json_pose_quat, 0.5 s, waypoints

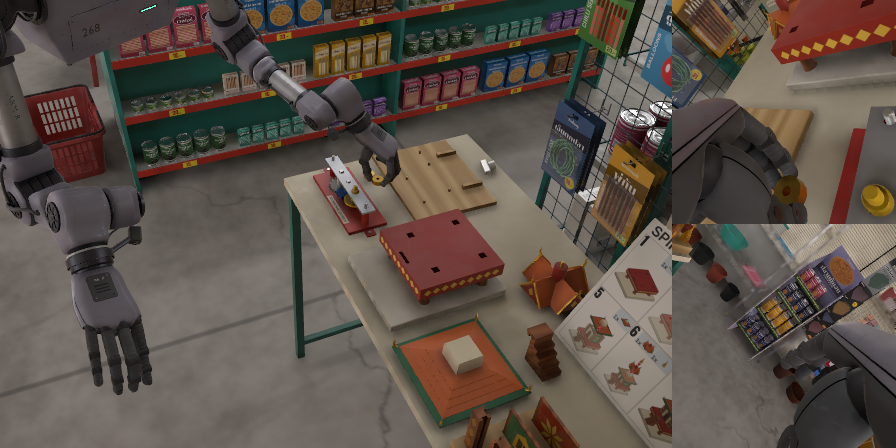R 516 -362 267, 18 -28 -94, 96 -16 23, 96, tips 15 -12 123, 26 105 124, 5 106 125, -16 106 122, -40 102 103. L 368 424 67, 0 0 -100, -93 -36 0, 20, tips 15 -28 124, 22 -63 125, 5 -63 125, -12 -41 57, -28 -39 52. Base. Camera 1129 -597 1065, -49 56 -67, 75 67 1
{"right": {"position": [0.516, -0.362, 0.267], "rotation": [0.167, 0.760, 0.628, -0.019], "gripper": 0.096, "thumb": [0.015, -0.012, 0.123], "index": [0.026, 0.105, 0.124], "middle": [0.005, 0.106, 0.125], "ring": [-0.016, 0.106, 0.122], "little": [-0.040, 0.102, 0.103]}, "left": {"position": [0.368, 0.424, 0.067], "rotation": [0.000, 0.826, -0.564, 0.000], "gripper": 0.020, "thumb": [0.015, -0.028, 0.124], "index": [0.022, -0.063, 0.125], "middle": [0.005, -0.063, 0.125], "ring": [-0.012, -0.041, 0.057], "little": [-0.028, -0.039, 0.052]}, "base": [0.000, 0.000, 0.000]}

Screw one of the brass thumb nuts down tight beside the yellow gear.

{"right": {"position": [0.516, -0.363, 0.267]}, "left": {"position": [0.384, 0.391, 0.088], "rotation": [-0.001, 0.964, -0.265, -0.001], "gripper": 0.005, "thumb": [0.016, -0.043, 0.120], "index": [0.022, -0.057, 0.124], "middle": [0.005, -0.055, 0.122], "ring": [-0.012, -0.043, 0.055], "little": [-0.028, -0.040, 0.051]}}
